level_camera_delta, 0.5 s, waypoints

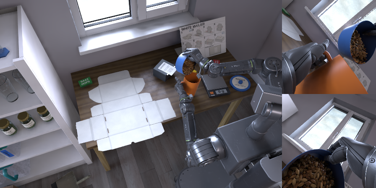R 228 958 949, -61 51 62, -35 -86 36, 0, tips 12 32 104, 18 43 106, 3 43 105, -10 40 103, -24 40 92. L 238 1130 899, 46 -13 88, 89 7 -45, 0, tips 45 -84 65, 19 -38 47, 4 -37 44, -10 -35 39, -24 -36 47. Base. Camera 1261, -3 82 57, 100 3 0

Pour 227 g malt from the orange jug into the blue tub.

R502500498501500501501t502529485i498481490m500495498r501496498 L500499500500500500500t501500500i501499501m500498501r500499500l500500500 B500500500
